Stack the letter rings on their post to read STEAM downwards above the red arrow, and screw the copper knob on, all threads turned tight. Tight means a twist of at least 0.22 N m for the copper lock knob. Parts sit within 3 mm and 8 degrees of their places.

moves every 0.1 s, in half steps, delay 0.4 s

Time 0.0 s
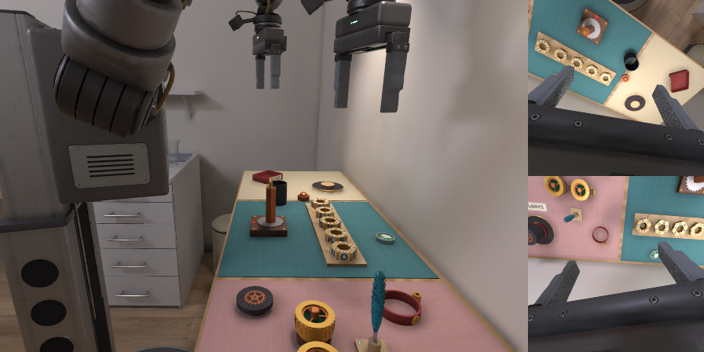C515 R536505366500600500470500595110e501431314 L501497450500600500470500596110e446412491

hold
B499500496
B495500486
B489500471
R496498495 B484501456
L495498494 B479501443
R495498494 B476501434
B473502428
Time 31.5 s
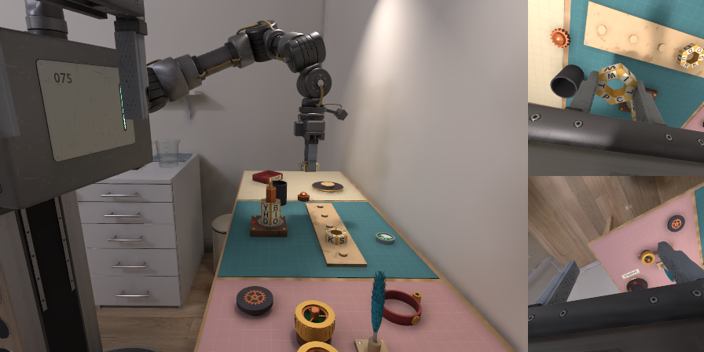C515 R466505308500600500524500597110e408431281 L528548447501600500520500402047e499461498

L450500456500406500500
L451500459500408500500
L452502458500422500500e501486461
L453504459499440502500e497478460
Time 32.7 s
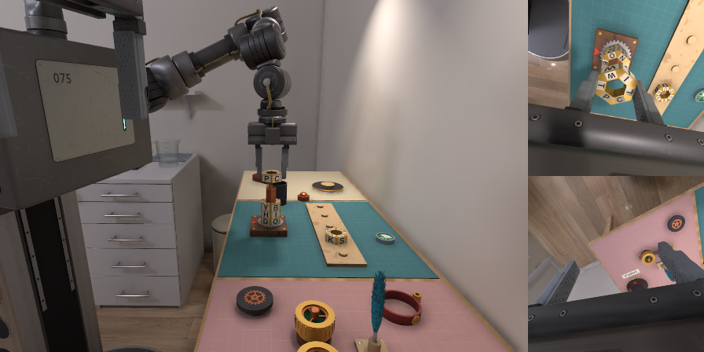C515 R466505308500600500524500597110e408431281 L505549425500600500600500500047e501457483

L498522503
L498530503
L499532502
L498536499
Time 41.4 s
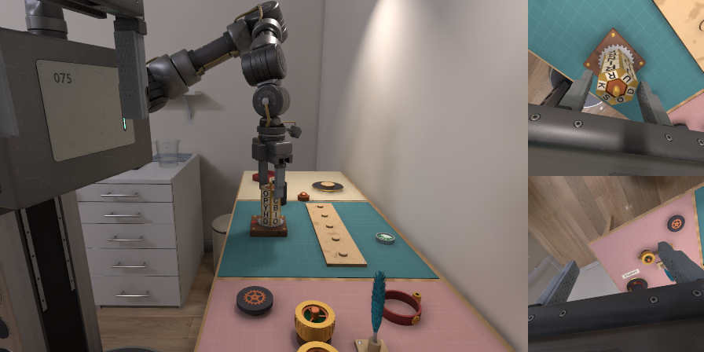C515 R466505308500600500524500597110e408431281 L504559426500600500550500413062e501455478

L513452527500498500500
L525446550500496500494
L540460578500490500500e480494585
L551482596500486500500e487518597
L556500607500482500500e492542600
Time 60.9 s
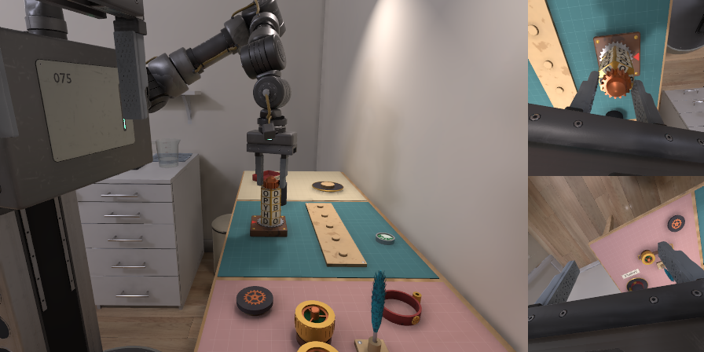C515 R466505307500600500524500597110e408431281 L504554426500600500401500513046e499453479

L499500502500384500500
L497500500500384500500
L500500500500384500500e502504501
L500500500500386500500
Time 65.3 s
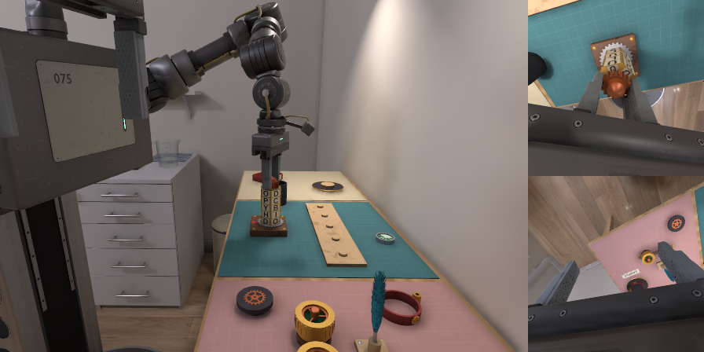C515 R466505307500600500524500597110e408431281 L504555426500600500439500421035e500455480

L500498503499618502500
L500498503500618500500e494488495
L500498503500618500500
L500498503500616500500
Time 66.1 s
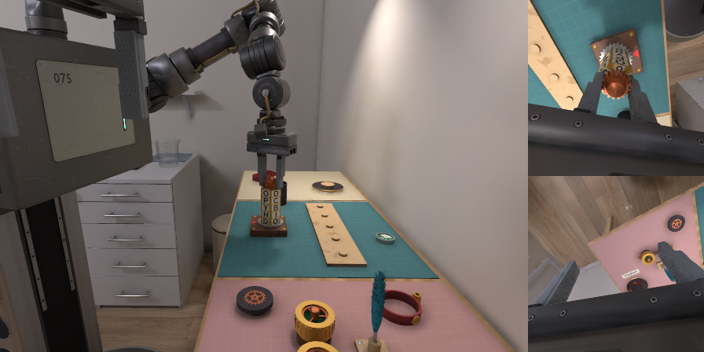C515 R466505307500600500524500597110e408431281 L504555426500600500426500567035e499452478

L500498503500572500500e494490495
hold
hold
hold
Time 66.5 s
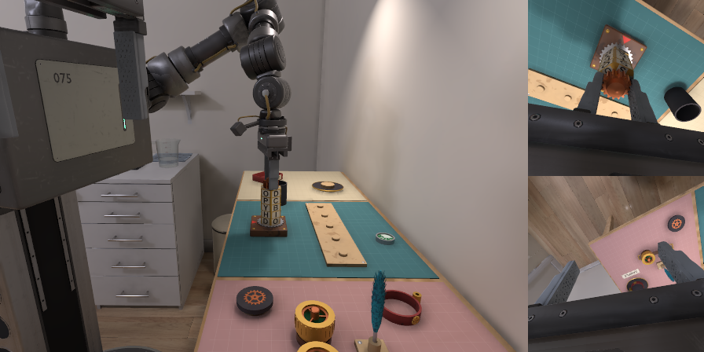C515 R466505307500600500524500597110e408431281 L504555426500600500497500600035e498450477

L500498503500500500511
hold
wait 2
L500498500500492500500
L500500500500458500500
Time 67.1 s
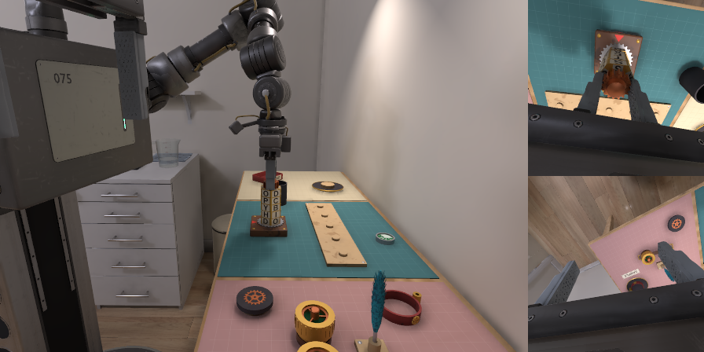C515 R466505307500600500524500597110e408431281 L504555426500600500510500600035e497449477

L500500500500420500500
L500500500500400500500
L500500500500396500500e503504502
L500500500500396500500
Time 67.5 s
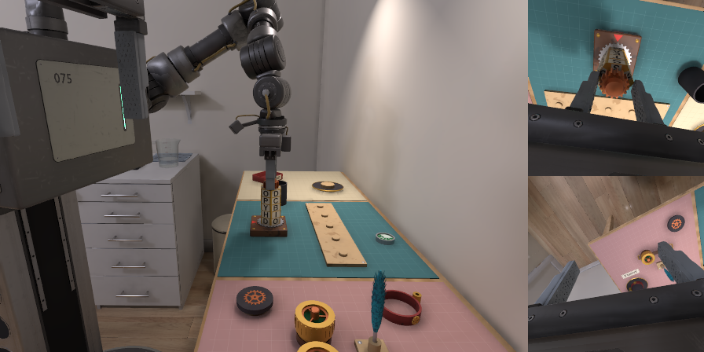C515 R466505308500600500524500597110e408431281 L504554426500600500505500600046e497449477

L500500500500396500500
L500500500500396500500
L500500500500396500500e502506501
L500500500500396500500
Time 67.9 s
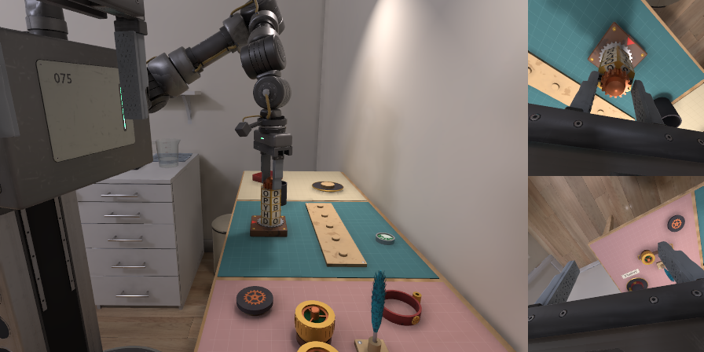C515 R466505308500600500524500597110e408431281 L504554426500600500439500580046e498451478

L500498500500396500500
L498498499500396500500
L500500500500394500500e503504500
L499502502500394500500
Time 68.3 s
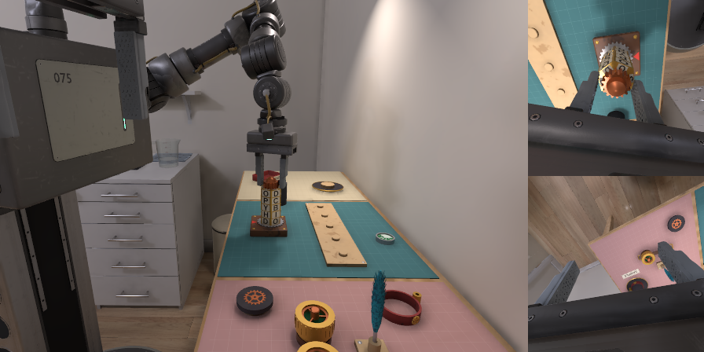C515 R466505308500600500524500597110e408431281 L505555426500600500401500517046e499453479

L499500502500402500500
L499500502500438500500
L500500500500476500500
hold
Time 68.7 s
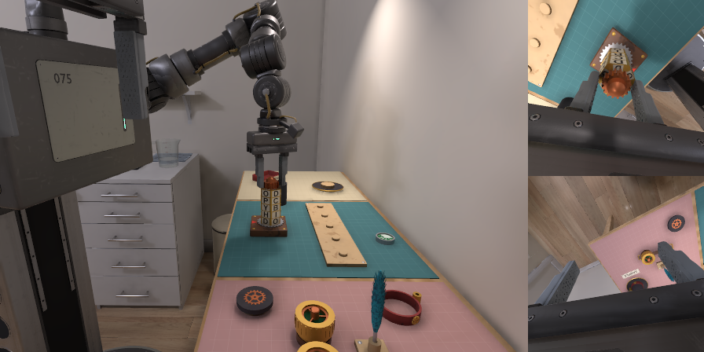C515 R466505308500600500524500597110e408431281 L505554426500600500416500445046e500454480

L500498500500500500478
L500498500
hold
hold
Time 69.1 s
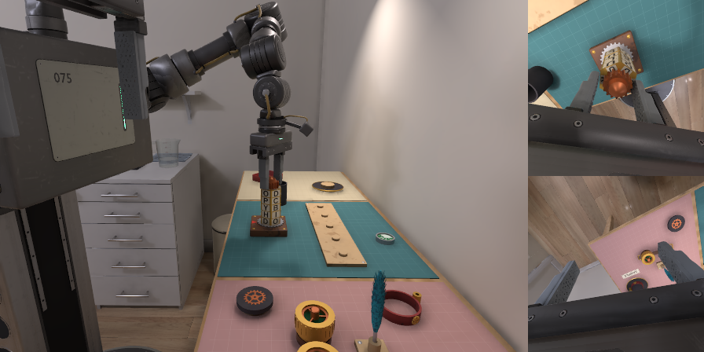C515 R466505308500600500524500597110e408431281 L504555426500600500442500419046e500455480

hold
hold
L502500501502508501500
L502500501500546500500
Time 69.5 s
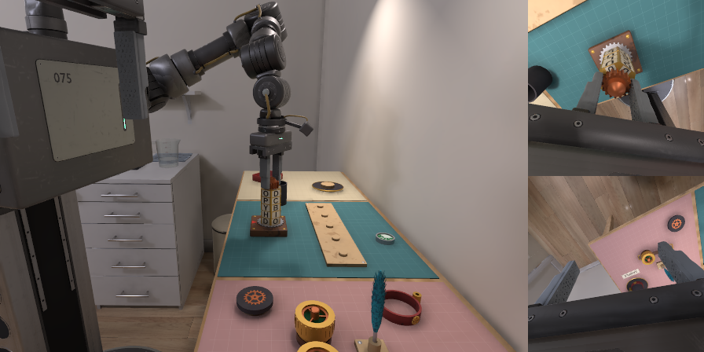C515 R466505307500600500524500597110e408431281 L504554426500600499442500419035e500455481

L502500501500588500500e495490494
L502500501500612500500
L502500501500618500500
L502500501500618500500e495490494
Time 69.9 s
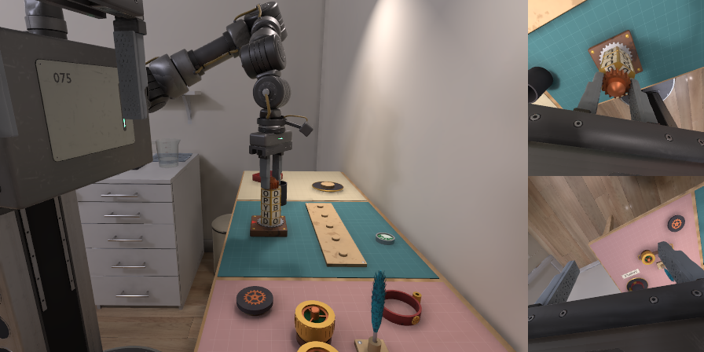C515 R466505307500600500524500597110e408431281 L504554426500600500432500426035e500455480

L502500501500618500500
L502500501500618500500
L502500501500608500500e495490496
L500500503500572500500
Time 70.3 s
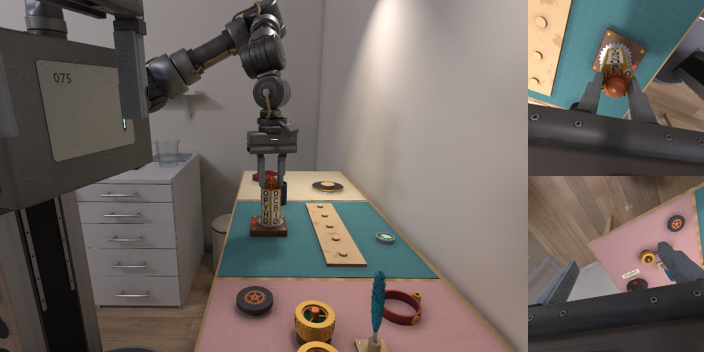C515 R466505307500600500524500597110e408431281 L504554426500600500400500498035e499453479

hold
hold
hold
L500500500500504500521
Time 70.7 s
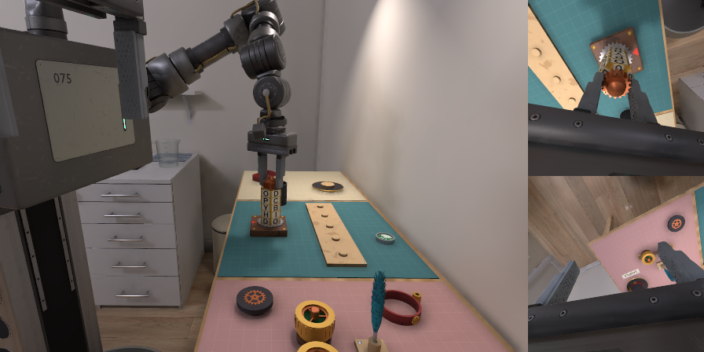C515 R466505307500600500524500597110e408431281 L504554426500600500422500562035e499451478

hold
hold
hold
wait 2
L499498502
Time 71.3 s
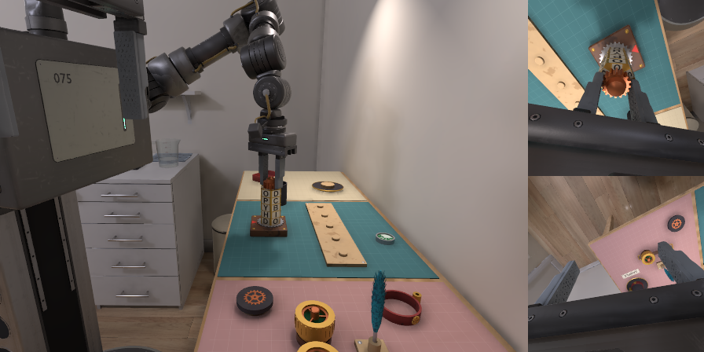C515 R466505308500600500524500597110e408431281 L504554426500600500424500565048e499451478

L499488502
L500474500
L500452500
L500430500
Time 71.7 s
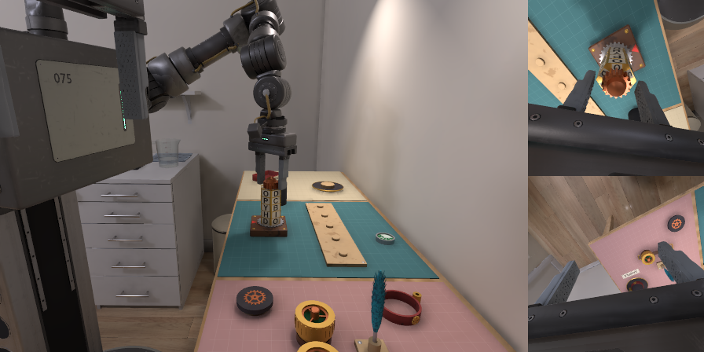C515 R466505308500600500524500597110e408431281 L504554426500600500424500565056e498451478

L498420499
L499422502e462452512
L500442500
L500462500
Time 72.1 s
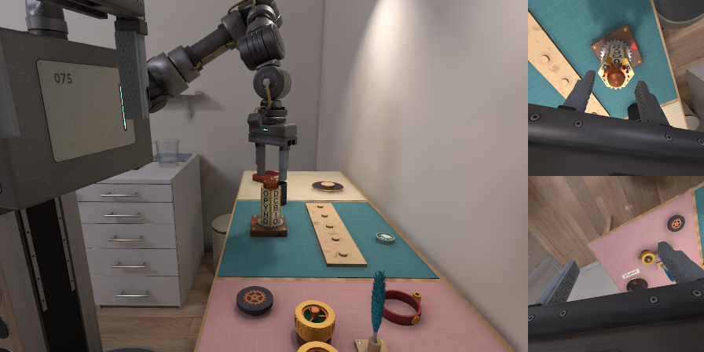C515 R466505308500600500524500597110e408431281 L504545426500600500424500565056e495446480

L500482500
hold
hold
hold
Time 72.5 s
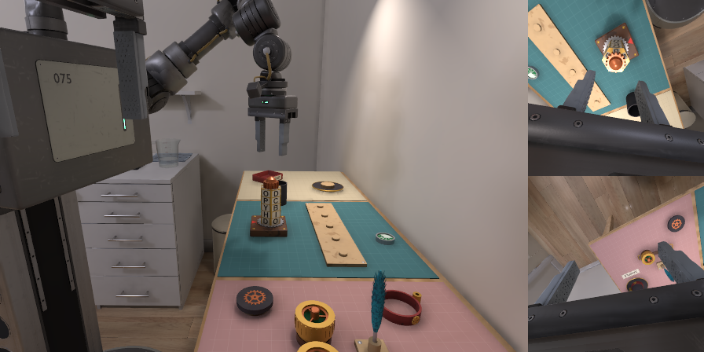C515 R466505308500600500524500597110e408431281 L504533426500600500424500565056e489438482

hold
hold
hold
hold
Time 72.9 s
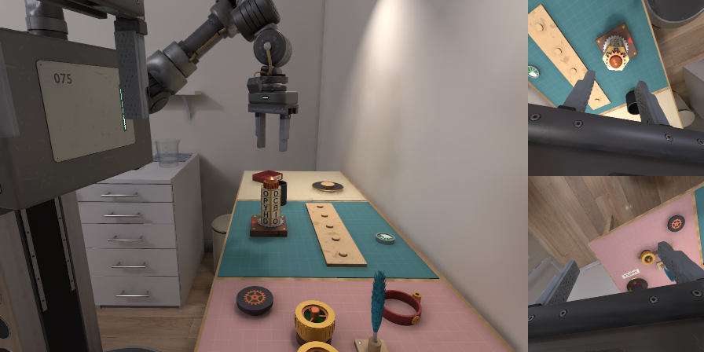C515 R466505308500600500524500597110e408431281 L504532426500600500424500565056e488438482

hold
hold
hold
hold
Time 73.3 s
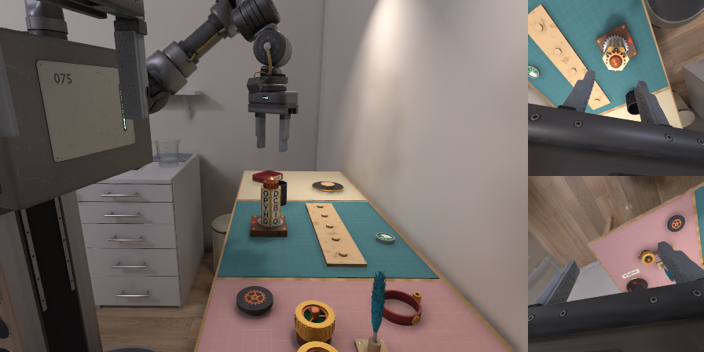C515 R466505308500600500524500597110e408431281 L504532426500600500424500565056e488438482

hold
hold
hold
hold
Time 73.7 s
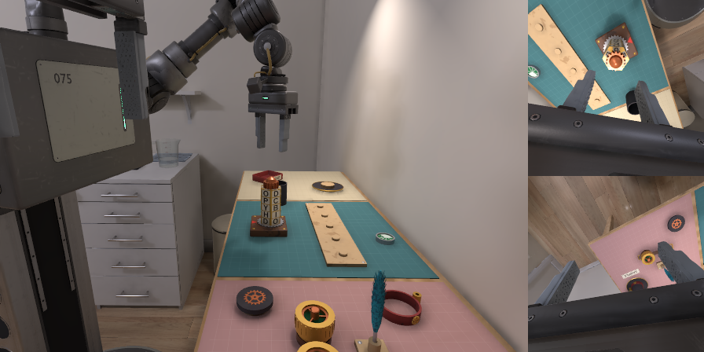C515 R466505308500600500524500597110e408431281 L504532426500600500424500565056e488438482

done
